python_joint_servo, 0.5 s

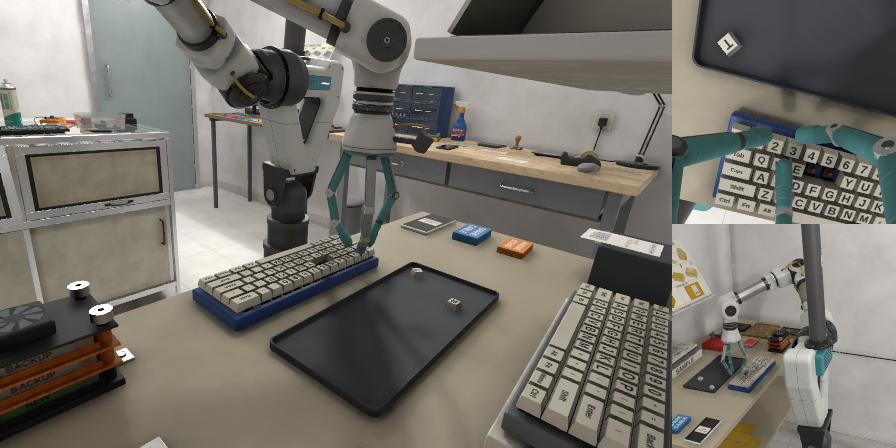R joints -33 125 31 113 -69 69 -34, 451 -271 64, 0 -1 -100, -27 -96 1, 24, tips 0 -19 199, 16 9 200, -16 9 200. Torso joints 281. Base. Camera 802 -766 300, -60 73 -33, 76 65 7
arm.servo_j([-0.576, 2.183, 0.544, 1.980, -1.212, 1.207, -0.597])
arm.gripper.move(0.024)
arm.move_thumb(0.000, -0.019, 0.199)
arm.move_index(0.016, 0.009, 0.200)
arm.move_middle(-0.016, 0.009, 0.200)
torso.move(0.281)
base.move(0.000, 0.000, 0.000)

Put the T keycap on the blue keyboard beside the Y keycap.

arm.servo_j([-0.707, 2.423, 0.588, 1.830, -1.088, 1.083, 0.200])
